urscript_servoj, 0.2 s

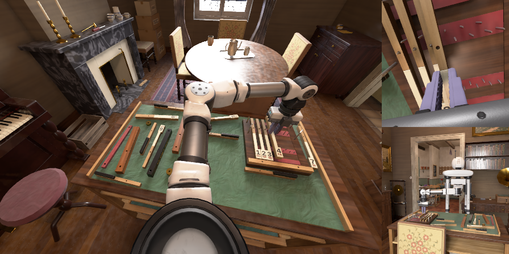R joints -1 98 92 86 82 89 -74, 660 -387 97, 0 0 -100, -20 -98 0, 11. Torso joints 630. Base. Head -1 47. Camera 249 -1 581, 68 -1 -74, -2 -100 0
servoj([-0.0098, 1.7153, 1.5973, 1.5041, 1.4234, 1.5585, -1.2904])
rq_move(229)
set_torso([0.630])
set_base([0.000, 0.000, 0.0000])
set_head([-0.0176, 0.8287])

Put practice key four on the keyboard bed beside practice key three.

servoj([-0.0103, 1.7142, 1.5982, 1.5064, 1.4246, 1.5570, -1.2916])
rq_move(255)
set_head([-0.0154, 0.8265])
